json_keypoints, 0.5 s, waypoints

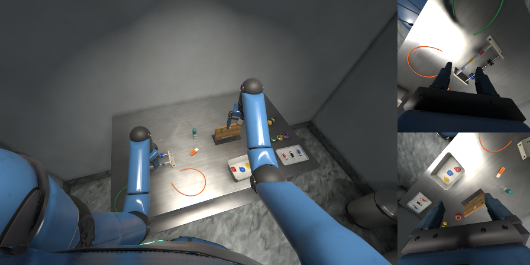R 630 -55 319, 0 0 -100, 0 100 0, 94. L 439 331 171, 0 0 -100, 43 90 0, 54. Base. Camera 104 18 943, 59 13 -80, 23 -97 0
{"right": {"points": [629.9, -54.7, 439.3, 629.7, -111.8, 319.3, 629.8, 2.2, 319.2]}, "left": {"points": [439.0, 330.5, 291.0, 454.8, 364.4, 171.1, 422.5, 297.3, 171.0]}, "base": [0.0, 0.0, 0.000]}

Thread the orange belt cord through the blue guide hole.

{"right": {"points": [628.8, -55.8, 439.9, 628.7, -112.8, 319.9, 628.7, 1.2, 319.9]}, "left": {"points": [400.9, 236.2, 239.6, 426.3, 247.0, 119.9, 375.0, 236.1, 119.6]}, "base": [0.1, 0.1, 0.000]}
